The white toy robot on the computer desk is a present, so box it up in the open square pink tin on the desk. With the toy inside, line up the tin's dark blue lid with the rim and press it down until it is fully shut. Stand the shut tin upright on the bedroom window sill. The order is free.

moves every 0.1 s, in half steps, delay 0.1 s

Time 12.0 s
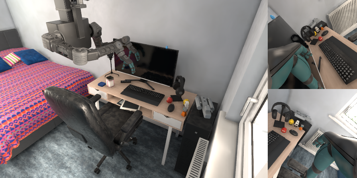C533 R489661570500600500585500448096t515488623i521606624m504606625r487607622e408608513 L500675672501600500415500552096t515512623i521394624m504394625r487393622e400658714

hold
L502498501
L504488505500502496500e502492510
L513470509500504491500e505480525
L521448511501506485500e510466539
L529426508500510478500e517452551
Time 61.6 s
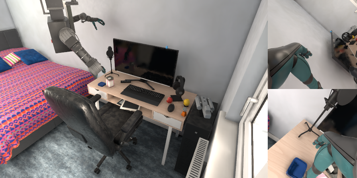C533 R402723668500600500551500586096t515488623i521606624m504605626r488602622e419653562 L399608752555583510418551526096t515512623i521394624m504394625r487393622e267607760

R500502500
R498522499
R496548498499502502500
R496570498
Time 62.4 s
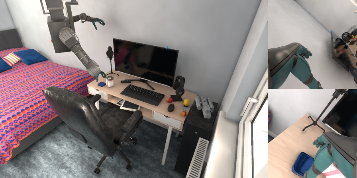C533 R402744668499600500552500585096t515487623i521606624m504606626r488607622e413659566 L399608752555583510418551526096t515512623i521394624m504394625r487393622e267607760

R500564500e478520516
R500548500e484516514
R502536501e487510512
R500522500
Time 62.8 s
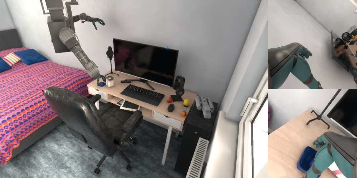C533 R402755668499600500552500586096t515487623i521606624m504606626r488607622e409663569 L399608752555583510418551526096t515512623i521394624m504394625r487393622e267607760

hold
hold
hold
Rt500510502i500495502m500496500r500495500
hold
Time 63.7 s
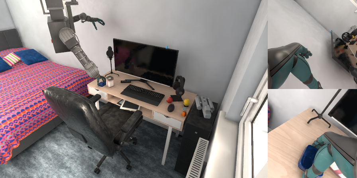C533 R401756668499600500552500586086t515498625i521599626m504600626r488600622e409663569 L399608752555583510418551526096t515512623i521394624m504394625r487393622e267607760

Rt500504500i500496500m500496500r500496500
Rt500504500i500496500m500496500r500496500
Rt500499500i500501500m500496500r500495500
Rm500496500r500495500
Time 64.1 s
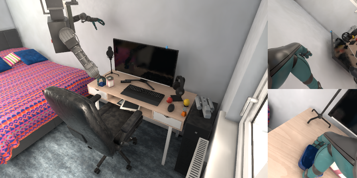C533 R402756668499600500552500586079t515501624i521595626m504596626r488596622e409663569 L399608752555583510418551526096t515512623i521394624m504394625r487393622e267607760

Rt500506501i500497501m500499500r499500500
Rt501523500i500487501m500496500r500497500
Rt502537497i500480501m500492500r500495500
Rt502539495i499478500m500488499r501493500
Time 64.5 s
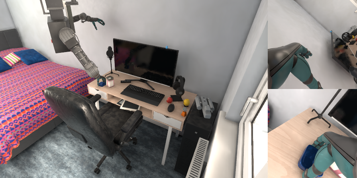C533 R401756668499600500552500586077t516502625i521594626m504594626r487594622e409663569 L399608752555583510418551526096t515512623i521394624m504394625r487393622e267607760

Rt501538495r501493500
Rr501492500
Ri500478500
Rt500538495
hold
R500486500
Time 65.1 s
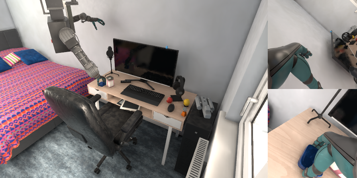C533 R401756668499600500552500586075t516503625i521593626m503594625r488593621e409663569 L399608752555583510418551526096t515512623i521394624m504394625r487393622e267607760

R500460500
R501432498t499538495i500479500
R501412498e530474477
R498400499e533470479
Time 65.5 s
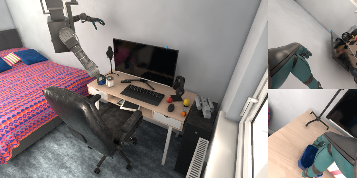C533 R401747668499600500552500585075t516503625i521593626m503593625r488593621e412659565 L399608752555583510418551526096t515512623i521394624m504394625r487393622e267607760

R500396500e531470482
R505400498e529472483
R520404497498506499500e528470485
R542422492498512499500
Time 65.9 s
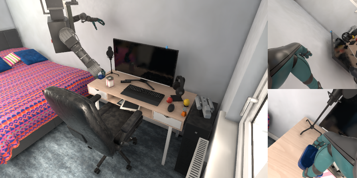C533 R402726667500600500552500585075t516503625i521593626m503593625r488593621e418653562 L399608752555583510418551526096t515512623i521394624m504394625r487393622e267607760

R572454487500520500500
R589484485500524500500
R594500483500526500500
R581504487500522500500t498538495m501489500
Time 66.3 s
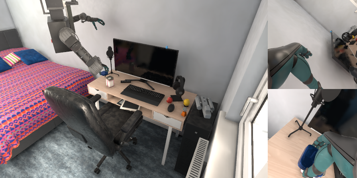C533 R417717665500600500564500577075t516503625i521593626m503593625r488593621e421649558 L399608752555583510418551526096t515512623i521394624m504394625r487393622e267607760

R563506487498518499500e511490496
R541504494499510497500
R520502497
R505500498500502500500
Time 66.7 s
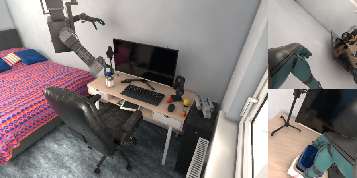C533 R429718663501600500572500570075t514503625i521593626m504594626r488593621e423648557 L399608752555583510418551526096t515512623i521394624m504394625r487393622e267607760

hold
Rt501537495
R499508502
R498520504502498501500
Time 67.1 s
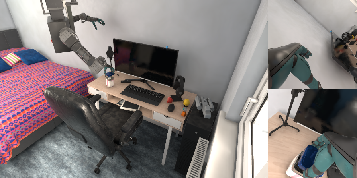C533 R429718663500600500572500569075t514503625i521593626m504594626r488593621e422648557 L399608752555583510418551526096t515512623i521394624m504394625r487393622e267607760

R498532504
R498534504501498503500
R499530502
R500524500
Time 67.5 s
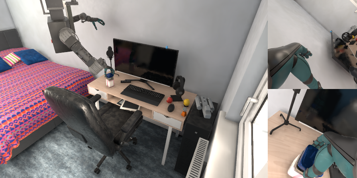C533 R428724663499600500571501570075t514503625i521593626m504593626r488593621e421650559 L399608752555583510418551526096t515512623i521394624m504394625r487393622e267607760

R500518500
R500510500t502538495r500492501
R500502500
hold
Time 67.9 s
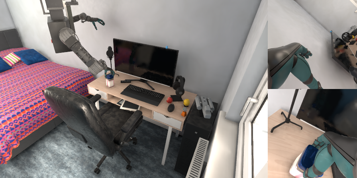C533 R428728663499600500571501570075t514503625i521593626m504593626r488593622e420651559 L399608752555583510418551526096t515512623i521394624m504394625r487393622e267607760

hold
R500502500
R500506500
R500510500
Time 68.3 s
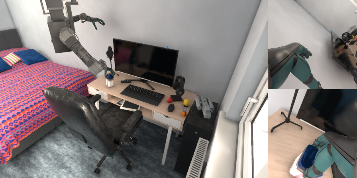C533 R428728663499600500571501570075t515503625i521593626m504593626r488593622e420651559 L399608752555583510418551526096t515512623i521394624m504394625r487393622e267607760

R500512500
R500512500
R500512500
R500512500
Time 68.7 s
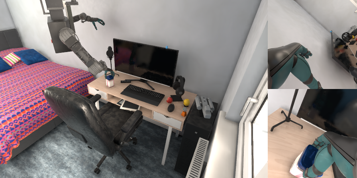C533 R428730663499600500571501570075t515503625i521593626m504593626r488593622e419652559 L399608752555583510418551526096t515512623i521394624m504394625r487393622e267607760

R500512500
R500510500
R500510500
R500500500
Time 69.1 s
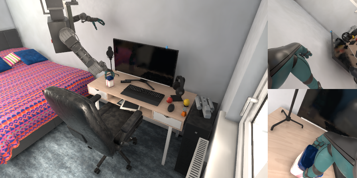C533 R429732663499600500571500570075t515502625i521592626m504593626r488593622e419652560 L399608752555583510418551526096t515512623i521394624m504394625r487393622e267607760

hold
hold
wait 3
R500502500
R500508500
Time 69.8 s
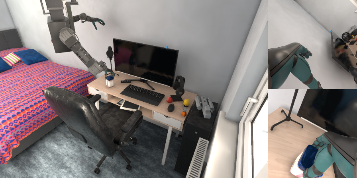C533 R429731663499600500571501570075t515502625i521593626m504593626r488593622e419652560 L399608752555583510418551526096t515512623i521394624m504394625r487393622e267607760

R500512500
R498516499t502539495i499480500m500490499r500494500
R498516499
hold
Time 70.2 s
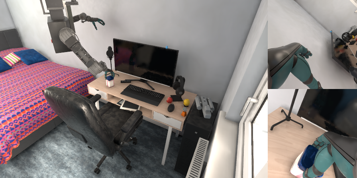C533 R429732663499600500571500570075t515502625i520592626m504592625r487592622e419653560 L399608752555583510418551526096t515512623i521394624m504394625r487393622e267607760

R498516499
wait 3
R498496499
R498490499
R500470500
R503444499
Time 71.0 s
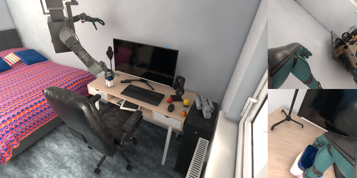C533 R428731663499600500571501570075t515502625i520592626m503593625r487592622e419652559 L399608752555583510418551526096t515512623i521394624m504394625r487393622e267607760

R505416498
R505400494e525462477
R516396481500498500500e528452467
R530402468e526444457
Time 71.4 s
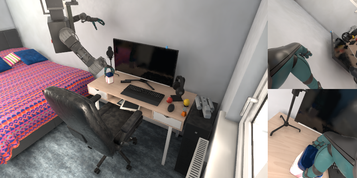C533 R429717663499600501571500570075t515502625i520592626m503593625r487592622e422648556 L399608752555583510418551526096t515512623i521394624m504394625r487393622e267607760

R542412452500496500500
R550416445
R556420439500496500500
R555422436500496500500
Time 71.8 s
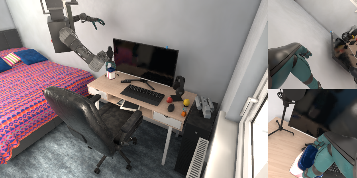C533 R438696652499600501570500572075t516502625i520592626m503593625r487592622e426632542 L399608752555583510418551526096t515512623i521394624m504394625r487393622e267607760

R554426433500496500500t500540495
R551428430500496500500
R550430424500496500500
R547430421500496500500
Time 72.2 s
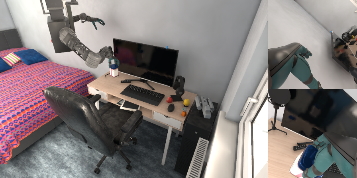C533 R449681638499600501567500574075t515502625i520592626m503593625r487592622e422617528 L399608752555583510418551526096t515512623i521394624m504394625r487393622e267607760

R544432417
R543434416499496502500
R537438414499496502500
R536438413500496500500
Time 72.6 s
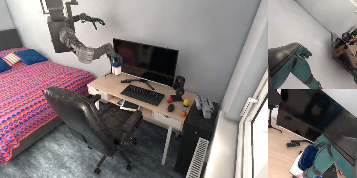C533 R458668621498600501565500576075t515502625i520592626m503593625r487592622e412603516 L399608752555583510418551526096t515512623i521394624m504394625r487393622e267607760

R531442408
R530442405500496500500
R525444403
R520446403500496500500e428458470
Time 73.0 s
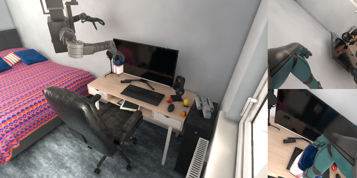C533 R464656602499600501563500577075t515502625i520592626m503593625r487592622e399590508 L399608752555583510418551526096t515512623i521394624m504394625r487393622e267607760

R515448400500496500500
R513448399500496500500
R508452396
R505452397500496500500
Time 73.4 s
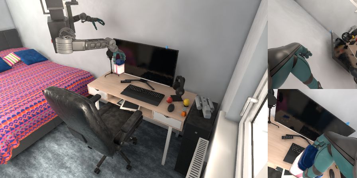C533 R467647584499600501562500579075t515502625i520592626m503593625r487592622e388585505 L399608752555583510418551526096t515512623i521394624m504394625r487393622e267607760

R499454396500496500500
R494456396500496500500
R491460394t499539495r501494500
R488460395500496500500
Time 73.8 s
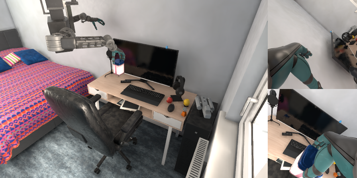C533 R466637563499600501560500580075t515502625i520592626m503593625r487592622e375581503 L399608752555583510418551526096t515512623i521394624m504394625r487393622e267607760

R482462394
R477464394497496501500
R473466394497496501500
R470466395500496500500
